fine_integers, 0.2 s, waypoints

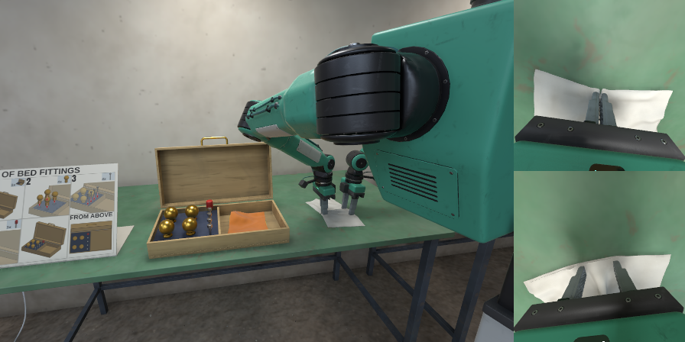R 532 -199 15, 3 9 -100, -97 22 -1, 49. L 559 -101 15, -2 -10 -99, 98 -22 1, 3. Base. Camera -212 520 494, 88 -37 -30, -39 -92 -2
53157,-19944,1542,-19070,23960,775,4906,55913,-10117,1475,24021,19160,-1161,327,0,0,0

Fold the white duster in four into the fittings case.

53037,-20027,1146,-19087,23965,769,3906,55918,-10054,1268,24038,19170,-1151,0,7,-1,0
